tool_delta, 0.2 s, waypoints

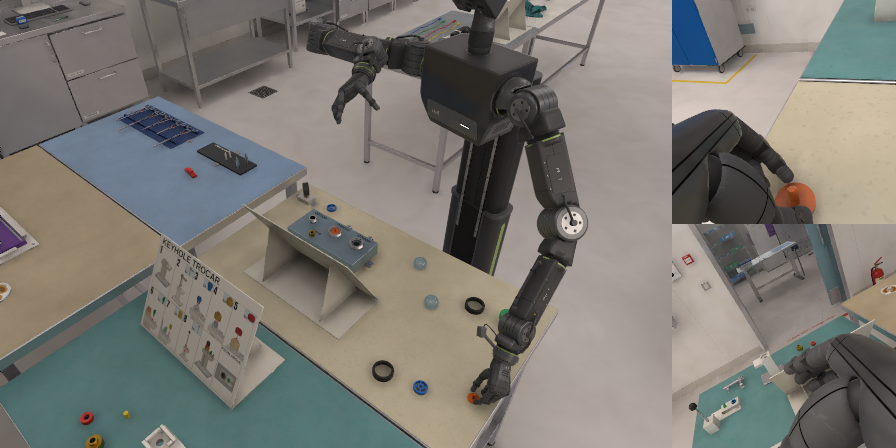R 44 572 1123, 27 45 -85, -96 11 -25, 81, tips 13 -10 103, 18 89 104, 3 90 105, -11 90 102, -24 88 86. L 336 1137 662, -50 87 1, 2 0 100, 12, tips 12 -22 105, 13 -57 105, 5 -37 62, -8 -34 55, -18 -33 50. Base. Camera 1154, -1 64 76, 100 2 0

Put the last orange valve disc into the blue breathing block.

R500500500500500500500 L500500500500500500498t500497500i500502500m500500500r500500500l500500500 B500500500
